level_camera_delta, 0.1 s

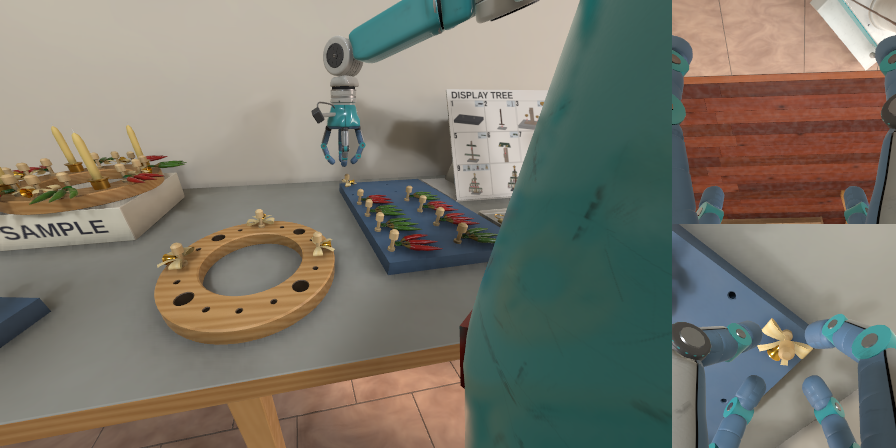R 18 131 591, 1 100 -1, -8 1 100, 40, tips 0 -27 123, 26 0 123, 0 27 123, -26 0 123. L -390 -103 -230, 0 100 0, 61 0 80, 126, tips 0 73 123, 73 0 123, 0 -73 123, -73 0 123. Base. Head -53 29. Camera 235, 0 48 88, 100 0 0

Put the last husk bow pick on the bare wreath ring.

R511513515500515500501t500500500i500500500m500500500r500500500 L500500500500500500500 B500500500
